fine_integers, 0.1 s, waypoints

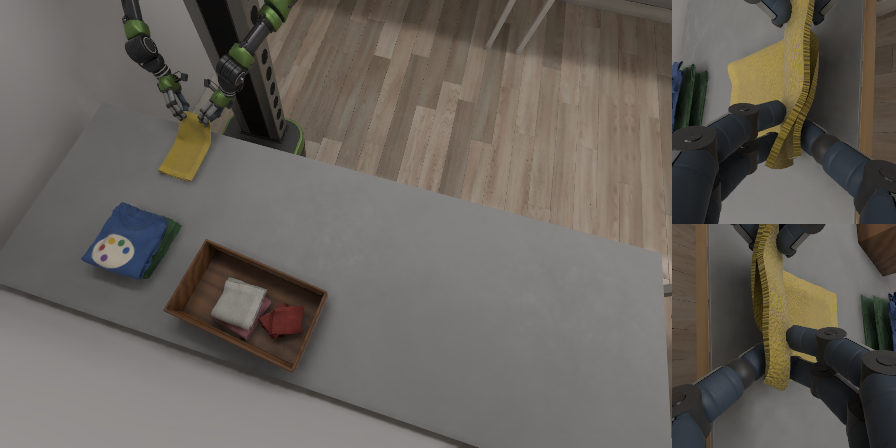R 289 -41 856, 66 53 -53, 62 0 78, 5, tips 0 -14 146, 12 9 145, -12 6 147. L 291 53 856, 67 -53 -53, -62 0 -78, 3, tips 0 13 146, 12 -7 147, -12 -6 147. Base. Camera 887 732 1835, -33 -9 -94, -28 96 1
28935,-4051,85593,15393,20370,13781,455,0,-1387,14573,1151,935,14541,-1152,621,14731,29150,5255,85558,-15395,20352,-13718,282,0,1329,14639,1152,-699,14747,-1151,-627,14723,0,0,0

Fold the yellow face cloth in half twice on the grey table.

29672,-4109,86211,15905,20647,13544,1,0,-110,14038,1152,399,14345,-1151,-373,14302,29832,5210,86164,-15885,20652,-13457,0,0,-133,14051,1151,466,14257,-1151,515,14204,18,-4,0
